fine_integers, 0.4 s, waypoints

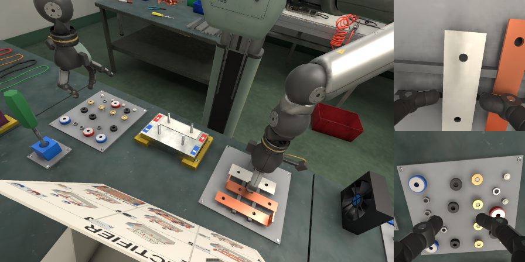R 558 -318 107, 0 0 -100, -100 0 0, 39, tips 0 -29 145, 23 103 129, 0 28 147, -23 103 129. L 528 266 25, 0 0 -100, 100 1 0, 42, tips 0 31 129, 23 -102 129, 0 -29 131, -23 -102 129. Base. Camera 903 200 517, -66 -23 -72, -44 89 12
55814,-31772,10718,-22230,22195,27,3889,0,-2905,14502,2303,10263,12892,0,2753,14681,-2303,10262,12893,52839,26577,2494,22140,22285,-36,4188,0,3052,12859,2303,-10232,12933,0,-2906,13068,-2303,-10235,12930,0,0,0

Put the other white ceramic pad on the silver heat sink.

55812,-31764,10722,-22229,22196,28,3932,0,-2898,14510,2303,10269,12885,0,2737,14678,-2303,10269,12885,52845,26545,1963,22142,22279,-36,4115,0,2918,12862,2303,-10207,12968,0,-2834,13057,-2303,-10208,12967,-2,5,2
